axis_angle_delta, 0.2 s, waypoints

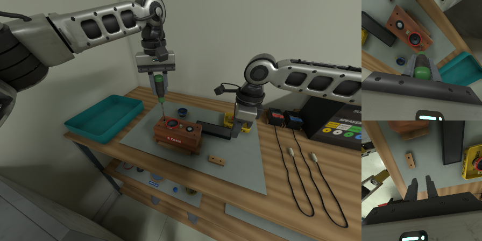R 424 -186 993, 0 0 -100, 93 -36 -1, 22. L 522 77 1099, 1 -1 -100, -15 99 -1, 29. Base. Head 0 40. Camera 124 0 1294, 77 1 -64, 1 -100 0

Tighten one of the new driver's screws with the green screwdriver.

right position: 0.1 0.0 0.0; rotation: -0.90 0.14 0.42 0.2
left position: 0.1 0.2 -0.6; rotation: 0.02 0.00 -1.00 23.2; gripper: 0.0
base: 0.0 0.0 0.0
